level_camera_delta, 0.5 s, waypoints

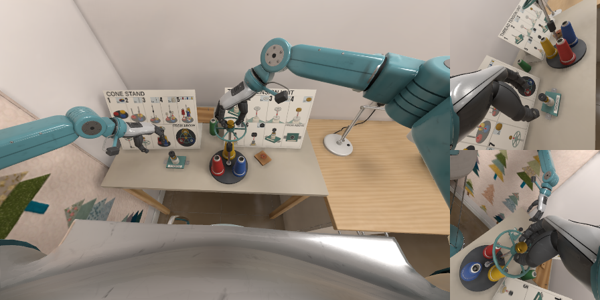R 23 369 356, 1 100 -1, -100 0 -7, 27, tips 15 26 124, 24 68 126, 6 68 125. L -282 484 344, 0 100 0, -68 0 -73, 52, tips 15 -13 125, 23 -80 126, 6 -81 125. Base. Head 3 56. Camera 1535, 0 83 55, 100 0 0

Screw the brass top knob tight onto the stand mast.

R498500502500382501499t501500500i500499500m500500500 L500500500500500500499t500500500i500500500m500500500 B500500500
